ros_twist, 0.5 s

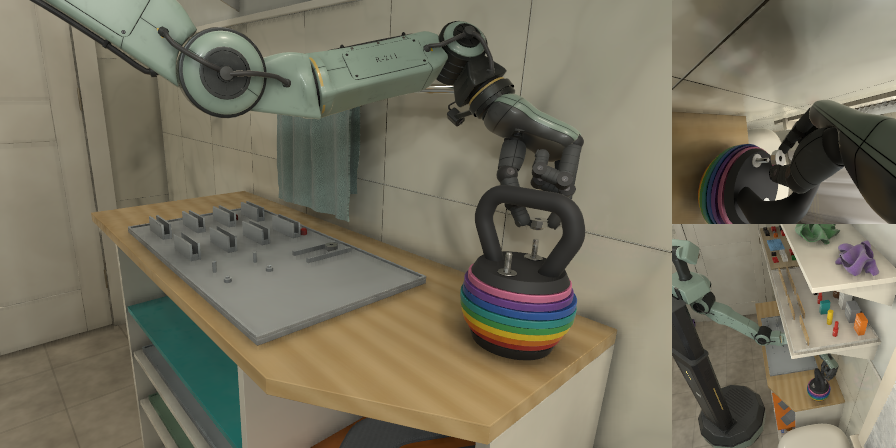R 311 -711 178, -44 2 -90, -3 -100 0, 11, tips 20 36 148, 21 76 150, 8 54 76, -14 51 67. Base. Camera -331 -515 345, 95 13 -29, 14 -99 1

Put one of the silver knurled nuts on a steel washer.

twist: {linear: {x: -0.006, y: -0.001, z: -0.024}, angular: {x: 0.00, y: 0.00, z: 0.00}}
gripper: {position: 0.000}
thumb: {thumb_x: 0.000, thumb_y: 0.000, thumb_z: 0.000}
index: {index_x: 0.000, index_y: 0.000, index_z: 0.000}
middle: {middle_x: 0.000, middle_y: 0.000, middle_z: 0.000}
ring: {ring_x: 0.000, ring_y: 0.000, ring_z: 0.000}
cmd_vel: {linear: {x: 0.000, y: 0.000}, angular: {z: 0.000}}
